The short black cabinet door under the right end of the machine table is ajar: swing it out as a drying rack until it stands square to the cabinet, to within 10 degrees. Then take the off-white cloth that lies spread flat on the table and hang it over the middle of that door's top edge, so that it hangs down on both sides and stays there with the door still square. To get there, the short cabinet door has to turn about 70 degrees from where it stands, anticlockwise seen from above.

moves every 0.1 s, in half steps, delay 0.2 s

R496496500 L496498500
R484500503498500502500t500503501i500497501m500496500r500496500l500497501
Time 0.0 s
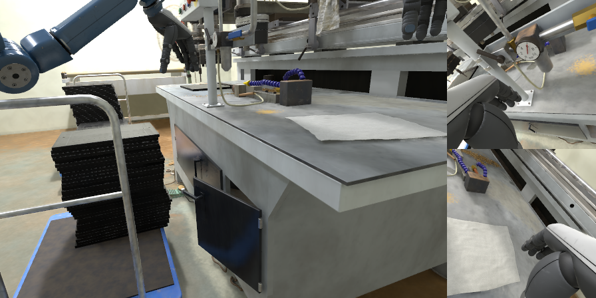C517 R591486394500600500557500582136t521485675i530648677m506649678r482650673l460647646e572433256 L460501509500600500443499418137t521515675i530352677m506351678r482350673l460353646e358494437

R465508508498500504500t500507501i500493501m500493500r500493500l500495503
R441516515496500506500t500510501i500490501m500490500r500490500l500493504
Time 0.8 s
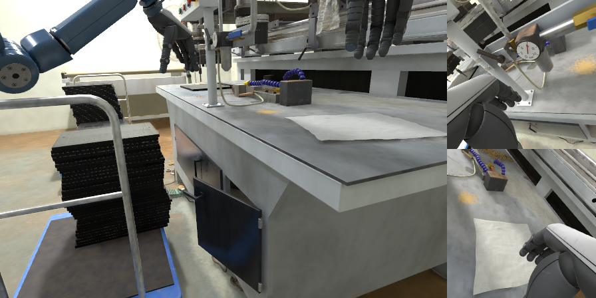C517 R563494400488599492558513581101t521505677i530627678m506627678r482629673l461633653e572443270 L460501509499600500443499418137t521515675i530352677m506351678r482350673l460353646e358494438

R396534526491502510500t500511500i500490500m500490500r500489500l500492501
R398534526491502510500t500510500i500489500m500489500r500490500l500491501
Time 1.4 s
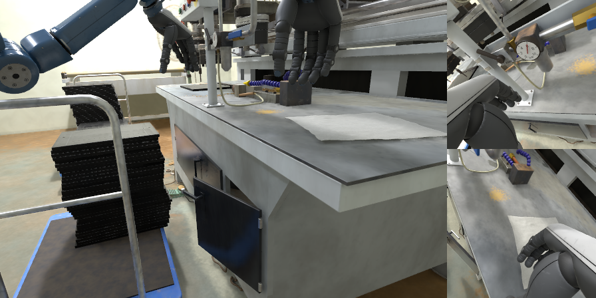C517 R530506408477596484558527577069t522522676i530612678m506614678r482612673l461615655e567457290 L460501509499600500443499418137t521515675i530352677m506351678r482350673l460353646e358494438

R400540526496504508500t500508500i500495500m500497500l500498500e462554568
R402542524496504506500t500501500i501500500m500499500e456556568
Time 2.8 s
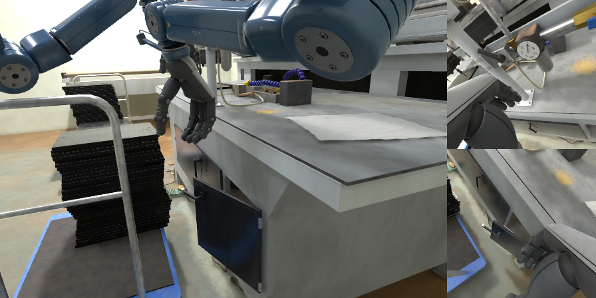C517 R463545435466592481567538564064t521524676i530609678m506609678r482611673l461613655e531487337 L460501509499600500443499418137t521515675i530352677m506351678r482350673l460353646e358494437

R466570566514506497500e467490552
R480570573516504497500e488460567
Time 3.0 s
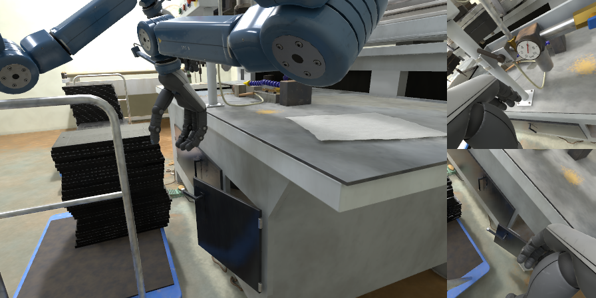C517 R458553442466593484569536563064t521524676i530609678m506609678r482611673l461613655e525489341 L460501509499600500443499418137t521515675i530352677m506351678r482350673l460353646e358495438

R495566578518504495500e490456568
R508566577518504495500e479474553
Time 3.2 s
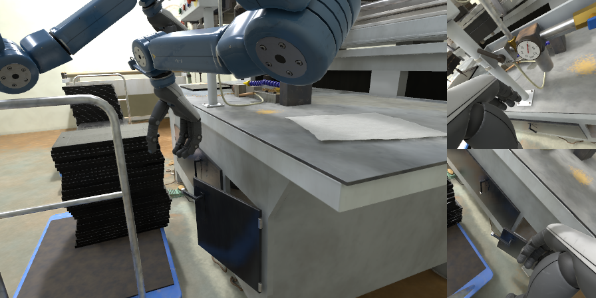C517 R454561451467594489570532564064t521524676i530609678m506609678r482611673l461613655e524485348 L460501509499600500443499418137t521515675i530352677m506351678r482350673l460353646e358494437

R518564577518504495500e473480547
R528562576520502495500e468490538
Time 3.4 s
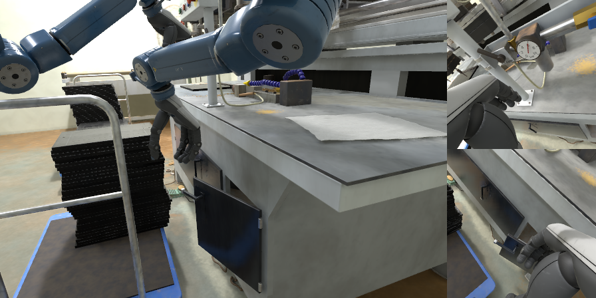C517 R455569459469595494571527565064t521524676i530609678m506609678r482611673l461613655e521482355 L460502509499600499443499418137t521515675i530352677m506351678r482350673l460353646e358495437

R536560576520502495500
R544558571516502497500
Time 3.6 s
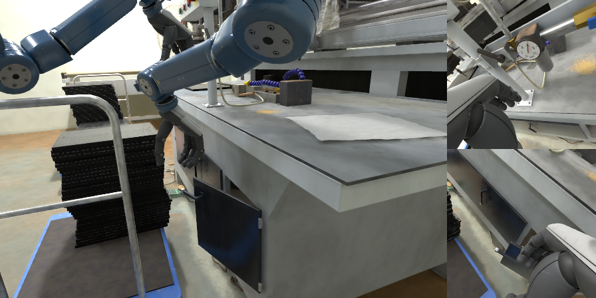C517 R457576468470595500571523566064t521524676i530609678m506609678r482611673l461613655e518480359 L460501509499600500443499418137t521515675i530352677m506351678r482350673l460353646e358494437

R548554563514500497500e462496530
R547542551512502497500e470486532
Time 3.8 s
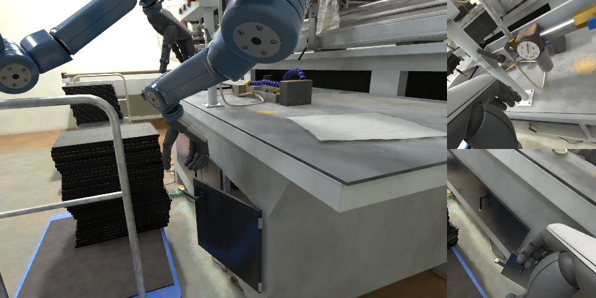C517 R461583477471596504571519567064t521524676i530609678m506609678r482611673l461613655e513481362 L460501509499600500443499418137t521515675i530352677m506351678r482350673l460353646e358494437

R540528536508502496500
R527512520
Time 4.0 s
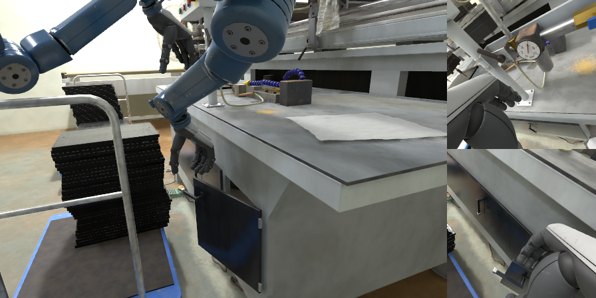C517 R465588483471596507571516568064t521524676i530609678m506609678r482611673l461613655e510479366 L460501509499600500443499418137t521515675i530352677m506351678r482350673l460353646e358494437

R514502505
hold
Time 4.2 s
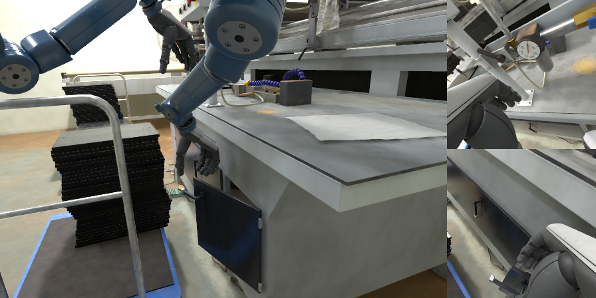C517 R468590485472596508571515568064t521524676i530609678m506609678r482611673l461613655e508479367 L460501509499600499443499418137t521515675i530352677m506351678r482350673l460353646e358494437

hold
hold
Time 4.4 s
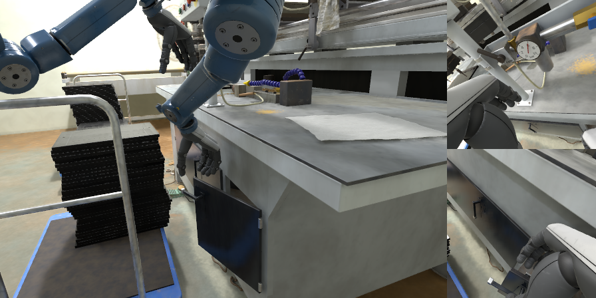C517 R469590486473596509572514568064t521524676i530609678m506609678r482611673l461613655e508479367 L460501509500600499443499418137t521515675i530352677m506351678r482350673l460353646e358494437

hold
R502496498
hold
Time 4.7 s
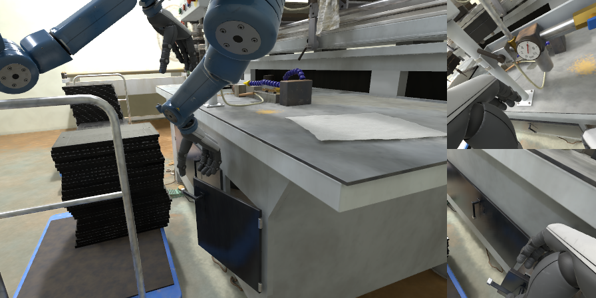C517 R469590486473596509572514568064t521524676i530609678m506609678r482611673l461613655e508479367 L460501509500600499443499418137t521515675i530352677m506351678r482350673l460353646e358494437

R502494496
hold
hold
